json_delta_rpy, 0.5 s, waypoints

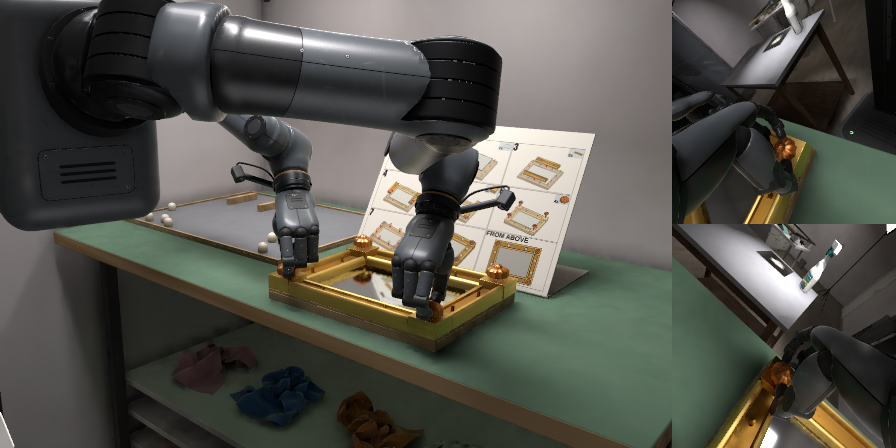R 467 -211 46, 0 -2 -100, -91 -42 1, 17, tips 17 23 107, 26 69 108, 6 44 73, -13 40 65. L 393 46 45, 0 -1 -100, 31 95 -1, 17, tips 17 -23 107, 26 -69 108, 6 -44 73, -13 -41 65. Base. Camera -113 -860 393, 53 81 -25, 84 -55 1

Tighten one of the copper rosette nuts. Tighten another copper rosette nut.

{"right": {"position": {"x": 5.0, "y": 0.7, "z": 0.0}, "rotation": {"roll": 0.7, "pitch": -0.3, "yaw": -55.9}, "grip": 0.02, "thumb": {"thumb_x": 2.9, "thumb_y": 18.5, "thumb_z": -5.9}, "index": {"index_x": -1.0, "index_y": -14.9, "index_z": -6.0}, "middle": {"middle_x": 0.0, "middle_y": 0.1, "middle_z": -5.9}, "ring": {"ring_x": -0.1, "ring_y": 0.0, "ring_z": -5.9}}, "left": {"position": {"x": -4.4, "y": -3.9, "z": 1.0}, "rotation": {"roll": 0.0, "pitch": -0.2, "yaw": -56.2}, "grip": 0.01, "thumb": {"thumb_x": 2.5, "thumb_y": -17.4, "thumb_z": -6.1}, "index": {"index_x": -1.0, "index_y": 15.3, "index_z": -6.1}, "middle": {"middle_x": 0.0, "middle_y": -0.1, "middle_z": -5.9}, "ring": {"ring_x": -0.1, "ring_y": 0.0, "ring_z": -5.8}}}
